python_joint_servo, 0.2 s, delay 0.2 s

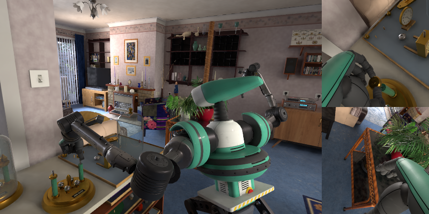R joints 146 84 -66 103 -85 115 -161, 381 -426 1157, 0 -1 -100, 100 -1 0, 96, tips 15 -12 123, 21 106 124, 4 106 125, -13 107 122, -28 104 102. L joints 99 133 -68 104 117 -72 -16, 295 600 950, 1 -14 -99, -99 -16 1, 10, tips 18 -29 107, 18 -63 108, 6 -45 63, -10 -43 56, -22 -42 51. Torso joints 121. Base. Camera -447 641 1332, 85 -48 -22, -48 -87 4
right.servo_j([2.546, 1.473, -1.151, 1.790, -1.480, 2.011, -2.804])
right.gripper.move(0.096)
right.move_thumb(0.015, -0.012, 0.123)
right.move_index(0.021, 0.106, 0.124)
right.move_middle(0.004, 0.106, 0.125)
right.move_ring(-0.013, 0.107, 0.122)
right.move_little(-0.028, 0.104, 0.102)
left.servo_j([1.735, 2.320, -1.189, 1.808, 2.037, -1.251, -0.273])
left.gripper.move(0.010)
left.move_thumb(0.018, -0.029, 0.107)
left.move_index(0.018, -0.063, 0.108)
left.move_middle(0.006, -0.045, 0.063)
left.move_ring(-0.010, -0.043, 0.056)
left.move_little(-0.022, -0.042, 0.051)
torso.move(0.121)
base.move(0.000, 0.000, 0.000)

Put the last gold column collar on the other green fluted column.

left.servo_j([1.739, 2.324, -1.205, 1.815, 2.034, -1.237, -0.277])
left.gripper.move(0.000)
left.move_thumb(0.017, -0.033, 0.104)
left.move_index(0.019, -0.056, 0.104)
left.move_ring(-0.011, -0.043, 0.056)
left.move_little(-0.022, -0.042, 0.050)
